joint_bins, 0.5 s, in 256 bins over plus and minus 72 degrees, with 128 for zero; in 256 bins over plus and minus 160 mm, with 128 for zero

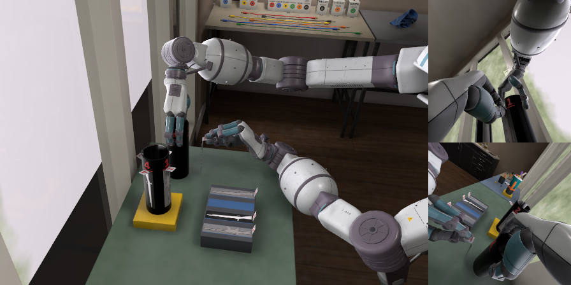R joints 93 44 -38 67 89 -89 -53, 856 -384 163, -1 -1 -100, 39 92 -1, 66, tips 22 14 154, 30 99 154, 5 101 154. L joints 87 -6 -93 78 -61 -87 112, 760 -352 150, 97 -20 -15, -19 -18 -96, 0, tips 21 -50 152, 25 -66 154, 9 -56 78. Torso joints 393. Camera 1044 612 846, -24 -78 -58, -96 27 4

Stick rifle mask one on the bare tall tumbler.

128 128 128 128 128 128 128 110 128 128 128 128 128 128 128 128 128 129 128 127 129 129 127 128 1 128 128 128 128 128 128 128 128 128 128
